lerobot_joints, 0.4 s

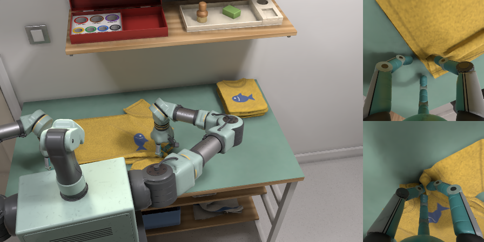R joints 72 57 -83 110 -135 102 116, 450 -310 803, 0 0 -100, 10 100 0, 5, tips 0 -1 145, 13 8 143, -13 9 145. L joints 83 31 -98 101 -122 88 -52, 488 110 804, 0 -10 -99, -10 -99 10, 52, tips 0 34 146, 30 -17 147, -29 -17 147. Torso joints 314. Base. Camera -563 -117 1993, 69 -19 -70, -25 -97 1
{"right_j1.pos": 71.6, "right_j2.pos": 57.5, "right_j3.pos": -83.3, "right_j4.pos": 109.6, "right_j5.pos": -134.7, "right_j6.pos": 102.5, "right_j7.pos": 115.7, "right_grip.pos": 3, "right_thumb_x.pos": 0.0, "right_thumb_y.pos": -0.7, "right_thumb_z.pos": 145.0, "right_index_x.pos": 12.6, "right_index_y.pos": 7.5, "right_index_z.pos": 142.7, "right_middle_x.pos": -12.6, "right_middle_y.pos": 8.8, "right_middle_z.pos": 144.7, "left_j1.pos": 83.3, "left_j2.pos": 31.3, "left_j3.pos": -98.3, "left_j4.pos": 100.5, "left_j5.pos": -121.7, "left_j6.pos": 88.2, "left_j7.pos": -51.6, "left_grip.pos": 37, "left_thumb_x.pos": 0.0, "left_thumb_y.pos": 34.0, "left_thumb_z.pos": 146.5, "left_index_x.pos": 29.5, "left_index_y.pos": -16.9, "left_index_z.pos": 146.6, "left_middle_x.pos": -29.4, "left_middle_y.pos": -17.1, "left_middle_z.pos": 146.7, "t1.pos": 314.3, "forward.pos": 0.0, "left.pos": 0.0, "turn_left.pos": 0.0}

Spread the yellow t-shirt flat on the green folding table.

{"right_j1.pos": 71.6, "right_j2.pos": 57.5, "right_j3.pos": -83.3, "right_j4.pos": 109.6, "right_j5.pos": -134.7, "right_j6.pos": 102.5, "right_j7.pos": 115.7, "right_grip.pos": 12, "right_thumb_x.pos": 0.0, "right_thumb_y.pos": 21.1, "right_thumb_z.pos": 128.4, "right_index_x.pos": -9.2, "right_index_y.pos": -5.2, "right_index_z.pos": 127.5, "right_middle_x.pos": 15.8, "right_middle_y.pos": -8.7, "right_middle_z.pos": 123.3, "left_j1.pos": 82.7, "left_j2.pos": 31.3, "left_j3.pos": -98.3, "left_j4.pos": 100.1, "left_j5.pos": -121.8, "left_j6.pos": 87.6, "left_j7.pos": -51.7, "left_grip.pos": 36, "left_thumb_x.pos": 0.0, "left_thumb_y.pos": 34.2, "left_thumb_z.pos": 147.2, "left_index_x.pos": 29.7, "left_index_y.pos": -16.6, "left_index_z.pos": 146.8, "left_middle_x.pos": -29.1, "left_middle_y.pos": -16.7, "left_middle_z.pos": 147.1, "t1.pos": 314.3, "forward.pos": 0.0, "left.pos": 0.0, "turn_left.pos": 0.0}
